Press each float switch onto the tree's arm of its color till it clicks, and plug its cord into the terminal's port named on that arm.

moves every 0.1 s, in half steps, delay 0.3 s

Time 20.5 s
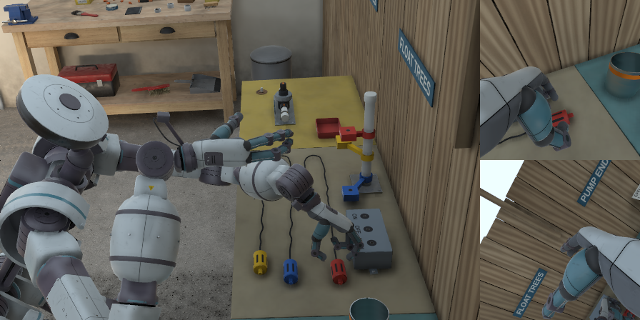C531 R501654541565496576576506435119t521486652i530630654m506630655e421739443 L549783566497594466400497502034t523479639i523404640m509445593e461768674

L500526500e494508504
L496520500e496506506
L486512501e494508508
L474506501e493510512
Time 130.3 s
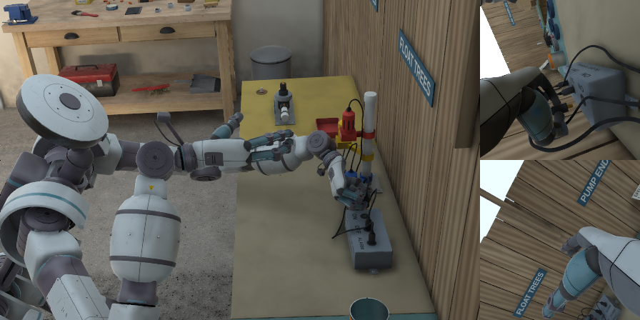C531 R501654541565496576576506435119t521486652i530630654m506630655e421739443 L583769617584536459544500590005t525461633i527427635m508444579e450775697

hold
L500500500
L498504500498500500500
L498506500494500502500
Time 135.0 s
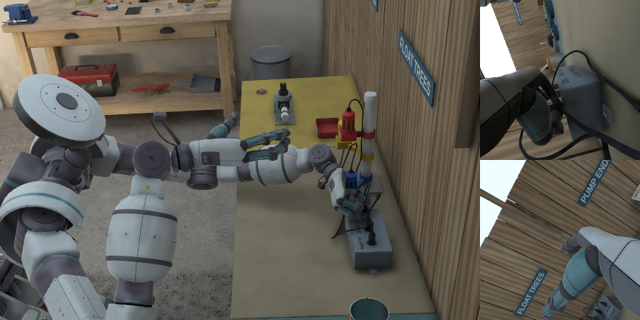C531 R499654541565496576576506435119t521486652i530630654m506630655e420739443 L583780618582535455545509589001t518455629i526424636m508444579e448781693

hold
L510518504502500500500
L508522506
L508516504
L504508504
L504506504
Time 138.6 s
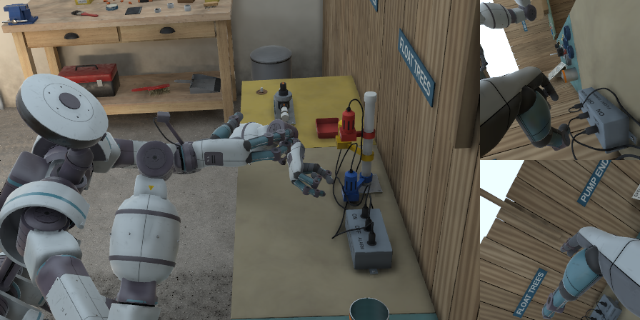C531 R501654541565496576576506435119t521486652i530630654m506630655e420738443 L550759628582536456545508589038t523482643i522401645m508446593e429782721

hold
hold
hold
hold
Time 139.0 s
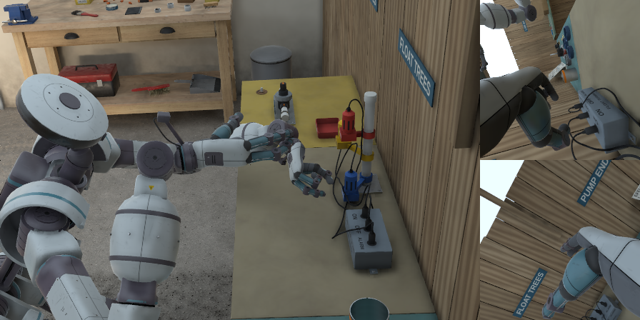C531 R501654541565496576576506435119t521486652i530630654m506630655e420738443 L550759628582536456545508589038t523482643i522401645m508446593e429782721

hold
hold
hold
hold
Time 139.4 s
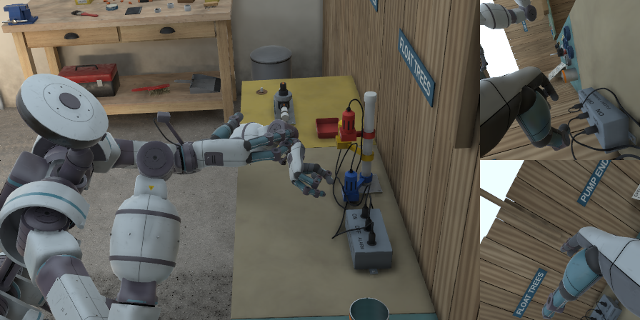C531 R501654541565496576576506435119t521486652i530630654m506630655e420738443 L550759628582536456545508589038t523482643i522401645m508446593e429782721

done
